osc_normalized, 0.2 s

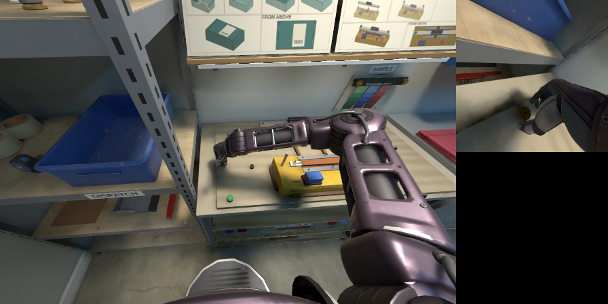R 516 -4 46, 0 0 -100, 87 50 0, 23, tips 13 15 105, 13 65 105, 5 36 62, -8 33 55, -18 33 49. Base. Camera 130 -7 542, 66 -4 -75, -7 -100 0

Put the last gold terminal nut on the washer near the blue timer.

[0.000, 0.002, -0.042, 0.000, 0.000, 0.000, 0.42, 0.000, 0.000, 0.000, 0.000, 0.000, 0.000, 0.000, 0.000, 0.000, 0.000, 0.000, 0.000, 0.000, 0.000, 0.000, 0.000, 0.000, 0.000]
